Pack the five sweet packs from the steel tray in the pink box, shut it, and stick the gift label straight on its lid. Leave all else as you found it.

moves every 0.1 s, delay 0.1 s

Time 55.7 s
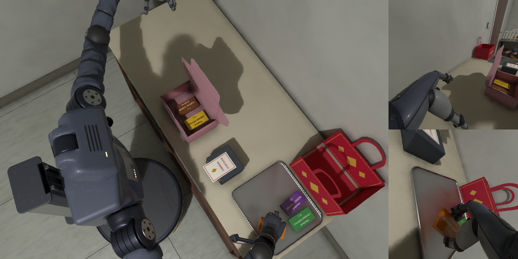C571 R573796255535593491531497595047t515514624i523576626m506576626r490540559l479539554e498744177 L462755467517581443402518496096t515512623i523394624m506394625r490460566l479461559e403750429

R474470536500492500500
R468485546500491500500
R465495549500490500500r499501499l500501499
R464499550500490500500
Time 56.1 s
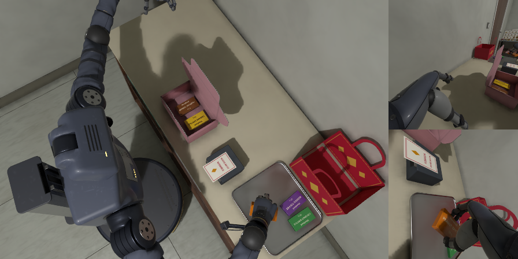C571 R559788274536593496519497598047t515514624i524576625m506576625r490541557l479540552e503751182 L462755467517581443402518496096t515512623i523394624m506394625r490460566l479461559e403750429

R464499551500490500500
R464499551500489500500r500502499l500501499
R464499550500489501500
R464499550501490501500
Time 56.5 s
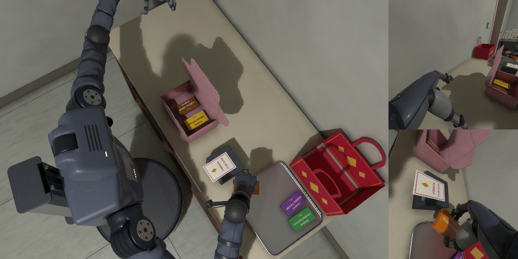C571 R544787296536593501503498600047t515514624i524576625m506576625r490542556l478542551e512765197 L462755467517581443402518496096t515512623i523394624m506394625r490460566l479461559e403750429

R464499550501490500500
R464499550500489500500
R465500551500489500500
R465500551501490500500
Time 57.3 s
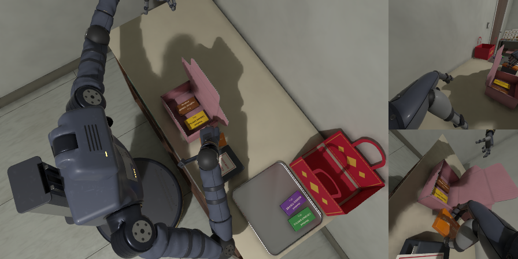C571 R513788341534593512471498596047t515514624i524576625m506576625r490543556l478542551e523778244 L462755467517581443402517496096t515512623i523394624m506394625r490460566l479461559e403750429

R465502551501490500500
R466502551501489500500
R467501551501489500500
R468502549500490501500
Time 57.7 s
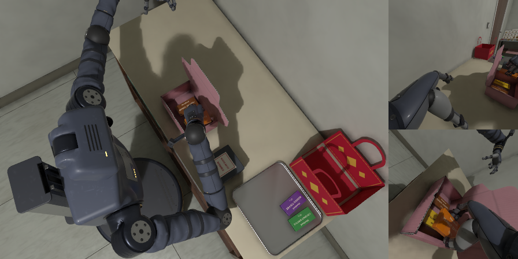C571 R498789364531593518457498590047t515514624i524576625m506576625r490543556l478542551e519778268 L462755467517581443402517496096t515512623i523394624m506394625r490460566l479461559e403750429

R470502546501491500500
R476502536501493500500e493487532
R484500524501495500500e501483520
R493500511e502489509
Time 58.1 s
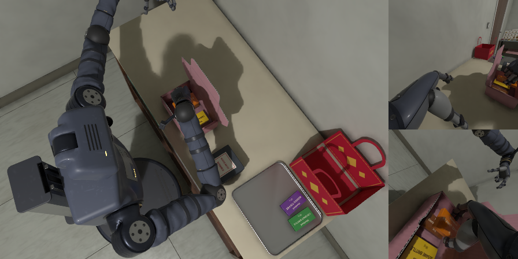C571 R487790381530593521447498585047t515514624i524576625m506576625r490543556l478542551e516772283 L462756468517581443402518496096t515512623i523394624m506394625r490460566l479461559e403750429

R499500503501499501500
hold
hold
hold
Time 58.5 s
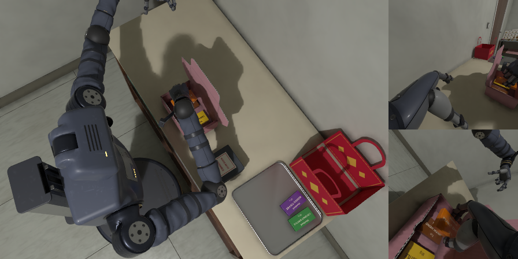C571 R487790381529593522446497584047t515514624i524576625m506576625r490543556l478542551e516771283 L462755467517581443402518496096t515512623i523394624m506394625r490460566l479461559e403750429

hold
R504508502e504496498
R508519504e506495496
R508531503e501504494
R504537502
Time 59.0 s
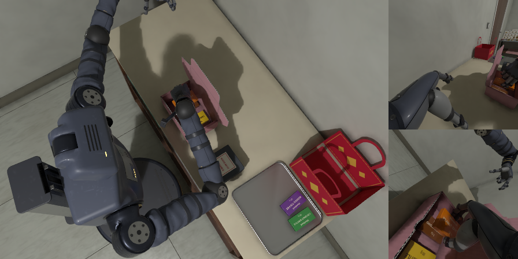C571 R489796383529593521446497584047t515514624i524576625m506576625r490543556l478542551e517771281 L462755467517581443402518496096t515512623i523394624m506394625r490460566l479461559e403750429

R502533501
R501523500
R500511499
hold
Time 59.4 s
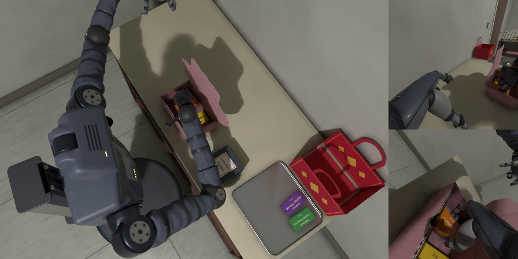C571 R490808383529593521446497584047t515514624i524576625m506576625r490543556l478542551e515776279 L462755467517581443402518496096t515512623i523394624m506394625r490460566l479461559e403750429

hold
Rt502517498i499493499m500492498
Rt500506500i500498500m500497500
R500499500t500499500i500501500m500501500
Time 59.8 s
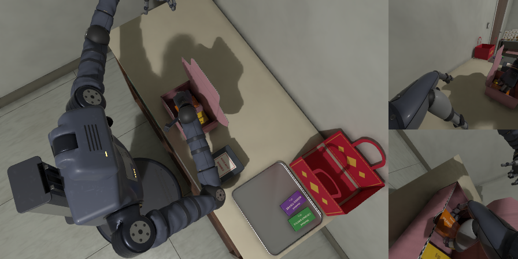C571 R490809383529593522446497584048t515513625i524576625m506577626r490543556l478542551e515776279 L462755467517581443402518496096t515512623i523394624m506394625r490460566l479461559e403750429

Rt500498500i500502500m500502500
Rt500497500i500503500m500503500
Rt500496500i500504500m500504500
Rt500494500i500508500m500508500r500499502l500498504
Rt500497500r500498506l500499503
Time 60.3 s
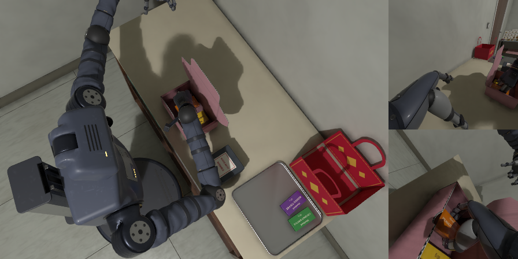C571 R490808383529593522446497584059t515508625i524582626m506582626r490542557l478541552e515776279 L462755467517581443402518496096t515512623i523394624m506394625r490460566l479461559e403750429

Rr500499504l501498506
Rl501499504
R499498500r500500502l500500503
R499487499l500500502
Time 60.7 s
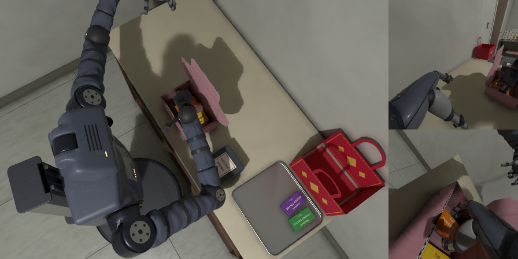C571 R489808383529593522446497584064t515507625i524586625m506586626r490541561l479539557e515776279 L462755467517581443402518496096t515512623i523394624m506394625r490460566l479461559e403750429

R498474498r500500502
R499458493r500500502
R503449486r500500502l501500501
R515457471500500499500r500500502
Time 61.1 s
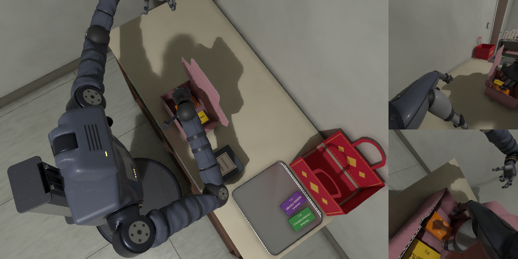C571 R489792380529593522446497584064t515507625i524586625m506586626r490541564l479539559e519769280 L462755468517581443402518496096t515512623i523394624m506394625r490460566l479461559e403750429

R526470456500499499500
R532479448r500499501
R533483447500499499500r500499501
R533485447500499499500
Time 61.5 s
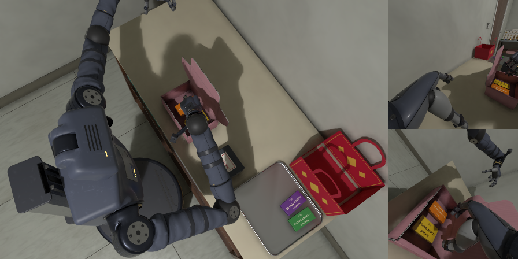C571 R502781359530592523445497583064t515507625i524586625m506586626r490540566l479539559e528765261 L462755467517581443402518496096t515512623i523394624m506394625r490460566l479461559e403750429

R533485447500499499500
R534486448500499499500
R536487448500499500500
R539491449500499500500
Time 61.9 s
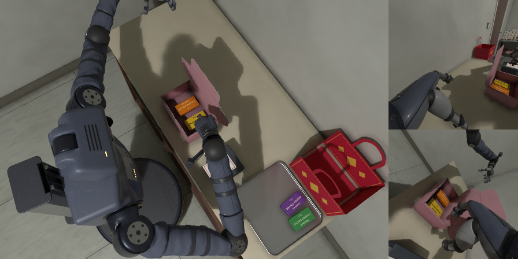C571 R515775339531592525444497583064t515507625i524586625m506586626r490540566l479539559e531762242 L462755467517581443402518496096t515512623i523394624m506394625r490460566l479461559e403750429

R542495451500498499500
R545500455
R548504458500499499500
R551509461
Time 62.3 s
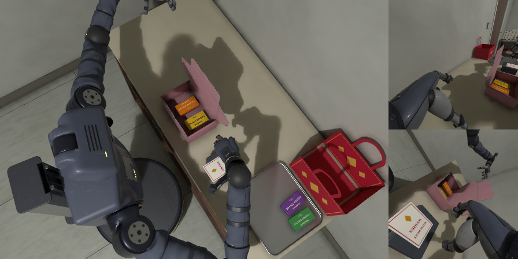C571 R536773317532591526442497581064t515507625i524586625m506586626r490540566l479539559e526758214 L462755467517581443402518496096t515512623i523394624m506394625r490460566l479461559e403750429

R552513464500499499500
R553515466500499499500
R553515467500499499500
R552515468501499499500
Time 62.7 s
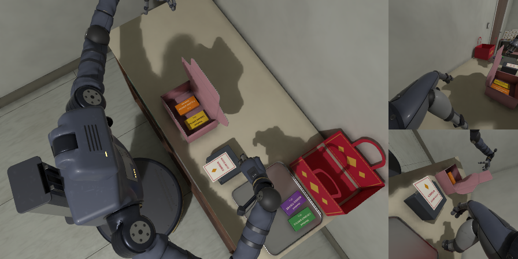C571 R559779301532591527440497580064t515507625i524586625m506586626r490540566l479539559e522758206 L462755467517581443402518496096t515512623i523394624m506394625r490460566l479461559e403750429

R552515468e501498500
R553515468500499498500e504497505
R553515468500499498500e507497511
R551518469500499498500
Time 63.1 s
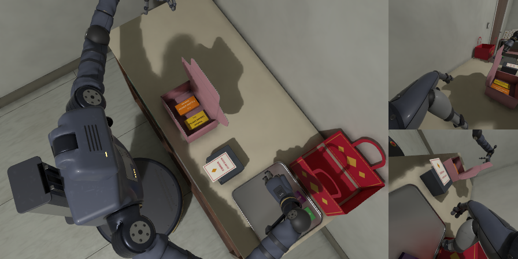C571 R582786287533590529439497579064t515507625i524586625m506586626r490540566l479539559e524757209 L462755467517581443402518496096t515512623i523394624m506394625r490460566l479461559e403750429

R547521471
R536531478500499499500
R524538486
R512536493
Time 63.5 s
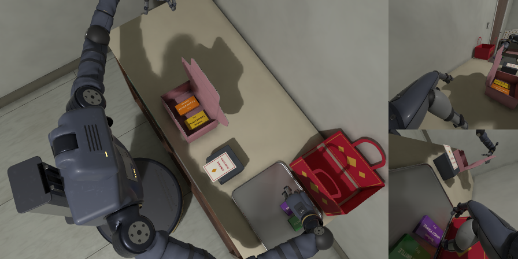C571 R598799277533589531438496578064t515507625i524586625m506586626r490540566l479539559e528758218 L462755467517581443402518496096t515512623i523394624m506394625r490460566l479461559e403750429

R504528498
R500516500
hold
hold
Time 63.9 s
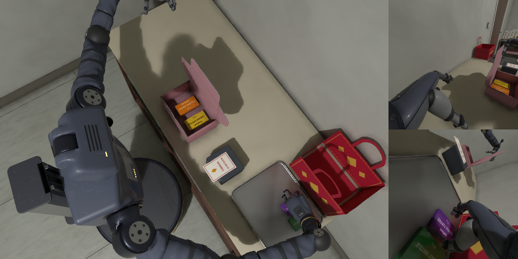C571 R599807277534589530438497578064t515507625i524586625m506586626r490540566l479539559e527761221 L462755467517581443402518496096t515512623i523394624m506394625r490460566l479461559e403750429

hold
R501506499t500503500i500496500m500496500
R501512499i500498500m500498499
R500510501t500510500i500495500m500495499r500500498l500500498
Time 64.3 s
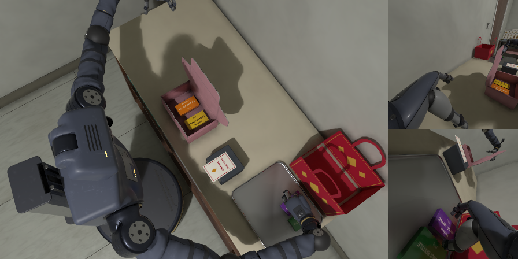C571 R600809276534589530438497578060t514509625i524584625m506584625r490540566l479539559e527761221 L462755467517581443402518496096t515512623i523394624m506394625r490460566l479461559e403750429

R499506501t501501500i500499500m500499500r499500500l500499500
R498505503t502509500i500495500m500495500r500500499l500500499
R497505504t502501500i500501500m500501500r500500501l500500501
R497504504t503500500i500501500m500501500
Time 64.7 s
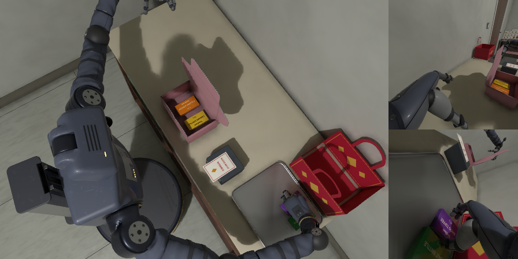C571 R599810277534589529438498578052t514514624i524580626m506580625r490540565l479539559e527762221 L462755467517581443402518496096t515512623i523394624m506394625r490460566l479461559e403750429

R497501504
hold
hold
hold
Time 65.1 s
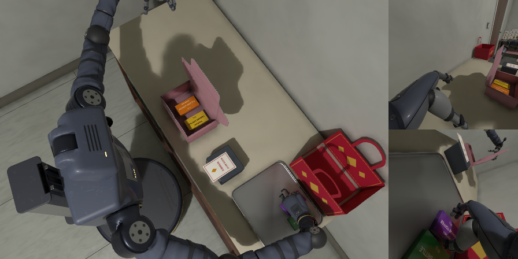C571 R598810278534589530438498578057t514510624i524582625m506582625r490540566l479539559e527763221 L462755467517581443402518496096t515512623i523394624m506394625r490460566l479461559e403750429

R499501502t502502500
R498502503
R497503504t503503500
R496503504
R496504504t503504500
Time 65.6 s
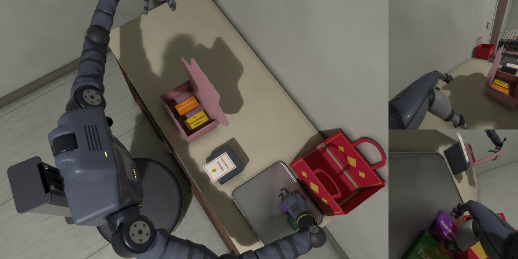C571 R597810279534589530438498578058t514509624i524582625m506582625r490540566l479539559e526763220 L462755467517581443402518496096t515512623i523394624m506394625r490460566l479461559e403750429

R496504504
Rt504505501
hold
Rt504505501
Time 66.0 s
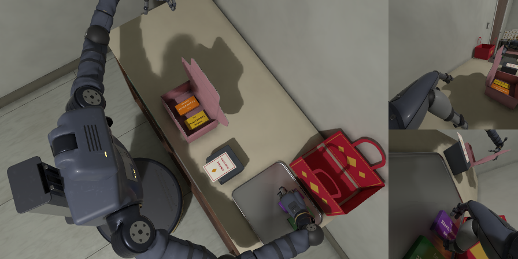C571 R596811280534589530438498578056t515511624i524582625m506582625r490540566l479539559e526764220 L462755467517581443402518496096t515512623i523394624m506394625r490460566l479461559e403750429

Rt500501500
Rt498499500
hold
Rt498498500
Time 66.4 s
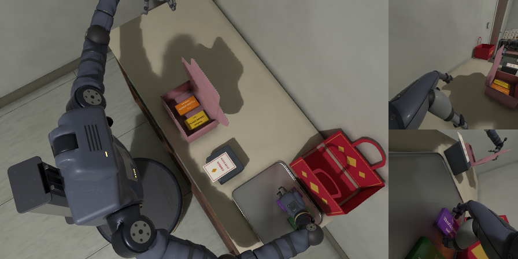C571 R596811281534589530438497578055t516513625i524582625m506582625r490540566l479539559e526764220 L462755467517581443402518496096t515512623i523394624m506394625r490460566l479461559e403750429

R500499500
hold
R500499500
hold
hold
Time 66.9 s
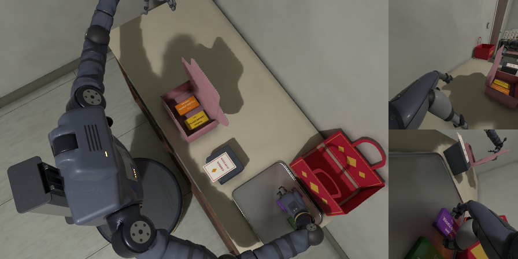C571 R596811281534589530438497578056t515511625i524582625m506582625r490540566l479539559e526764220 L462755467517581443402518496096t515512623i523394624m506394625r490460566l479461559e403750429

R501503501500501500500t500504500i500495500m500495500
R502505502500502500500
R501504501500502500500i500495500m500495500
Rt500499500i500495500m500498500
Ri500495500m500501500
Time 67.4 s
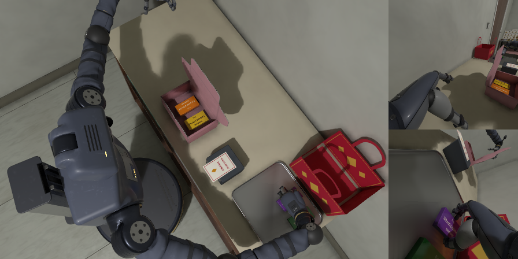C571 R597812281534589530440497580050t515513625i524578626m506578625r490540566l479539559e526765220 L462755467517581443402518496096t515512623i523394624m506394625r490460566l479461559e403750429

Rt500501500i500499500m500499500
Rt501510499i500497499m500496499r500500499l500500499
Rt501518497i499493499m500492498r500500497l501500497
Rt502521496i499490498m500490497
R500500500r500500497l501501497
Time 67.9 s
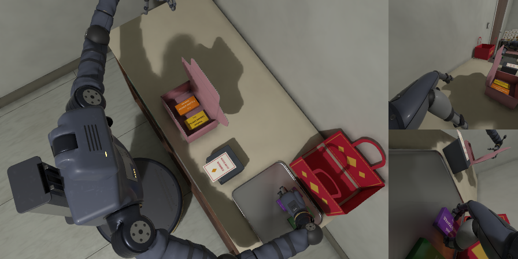C571 R597812281534589530440497580047t515515624i523577625m506577625r490540564l479539557e526765220 L462755467517581443402518496096t515512623i523394624m506394625r490460566l479461559e403750429

R500490500t501520496i499488498m500488497r500500497
R500477500l500500498e502489492
R499459500m499489498r500500497l500500498
R493449502
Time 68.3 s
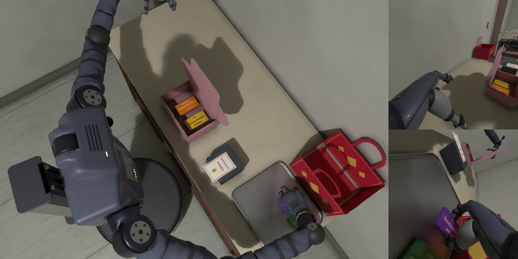C571 R596803281535589529440497580046t515515624i523576625m506576625r490540560l479540554e526761218 L462755467517581443402518496096t515512623i523394624m506394625r490460566l479461559e403750429

R477453508r500501497l500501498
R461466514500501500500
R450481517
R445492519r500501499l500501499e483500472
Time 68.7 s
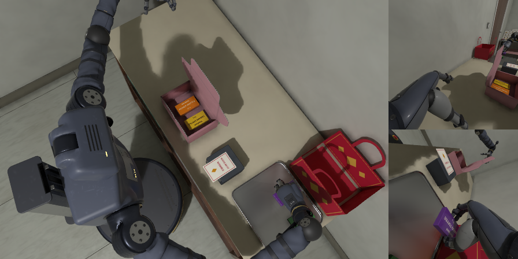C571 R581787287535589528441498581046t515515624i523576625m506576625r490541558l479541552e522758207 L462755467517581443402518496096t515512623i523394624m506394625r490460566l479461559e403750429

R443498520500501500500
R442499520
R442499522501501501500t500521496r499501499l500500499
R444498524
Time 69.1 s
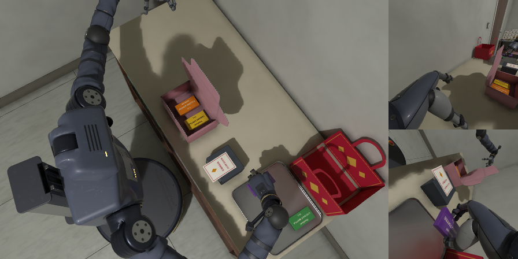C571 R556786296536589528442498582046t515515624i523576625m506576625r490542557l478542551e516758198 L462755467517581443402518496096t515512623i523394624m506394625r490460566l479461559e403750429

R446499527
R449500532500501500500
R453501537
R456500542
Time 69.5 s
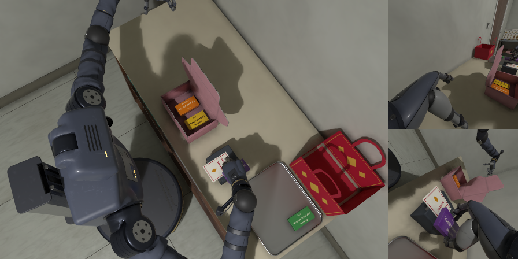C571 R534786309537589527443498582046t514515624i523576625m506576625r490542556l478541551e518762203 L462755467517581443402518496096t515512623i523394624m506394625r490460566l479461559e403750429

R460501546501501501500
R464503549
R467503550500501500500
R468503551500501500500
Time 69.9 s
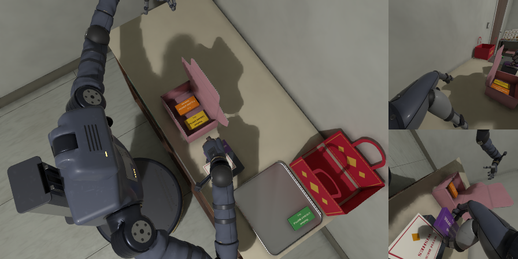C571 R518788331536589527444498583046t514515624i523576625m506576625r490542556l478541551e524770225 L462755467517581443402517496096t515512623i523394624m506394625r490460566l479461559e403750429

R469503551
R468503551501501500500
R469502549
R472502546500501500500
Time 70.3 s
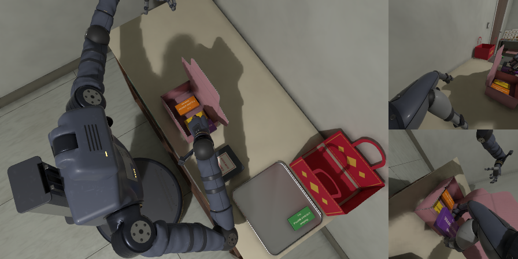C571 R504789353537589527446497584046t514515624i523576625m506576625r490542556l478541551e524775252 L462755467517581443402517496096t515512623i523394624m506394625r490460566l479461559e403750429

R478502536
R485502524
R493501511
L500499499
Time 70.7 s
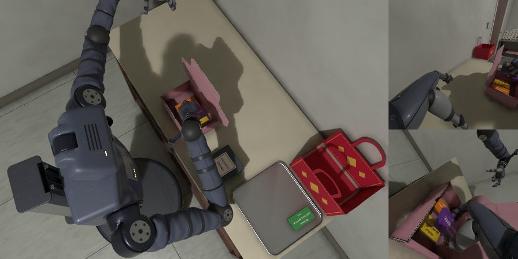C571 R497790365537589526446498584046t514515624i523576625m506576625r490542556l478541551e522776264 L462756468517581443402518496096t515512623i523394624m506394625r490460566l479461559e403750429

hold
hold
hold
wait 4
R504509502
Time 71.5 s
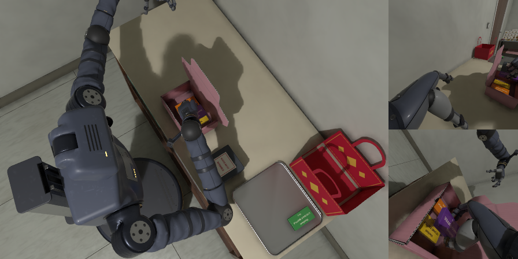C571 R497790365537589526446497584046t514515624i523576625m506576625r490542556l478541551e521776265 L462755467517581443402518496096t515512623i523394624m506394625r490460566l479461559e403750429

R508520504
R508532504
R505538503
R502533501
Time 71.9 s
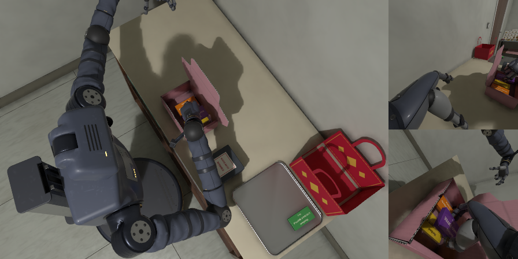C571 R500800366537589526446498584046t514515624i523576625m506576625r490542556l478541551e519781262 L462755468517581443402518496096t515512623i523394624m506394625r490460566l479461559e403750429

R500523499
R500512499
hold
hold
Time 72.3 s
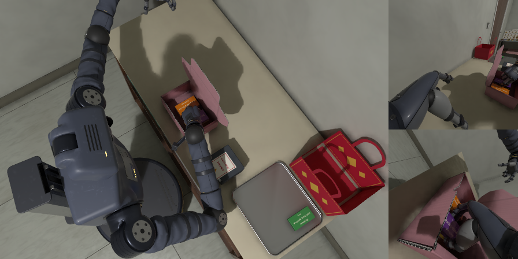C571 R500809366537589526446497584046t514515624i523576625m506576625r490542556l478541551e517783260 L462755467517581443402518496096t515512623i523394624m506394625r490460566l479461559e403750429

Rt500516498i500492499m500492498r500501500
Rt500505500i500497500m500497500
R500499500t500499500i500501500m500501500r500499500
Rt500498500i500502500m500502500r500499500
Rt500497500i500504500m500503500
Rt500497500i500504500m500504500
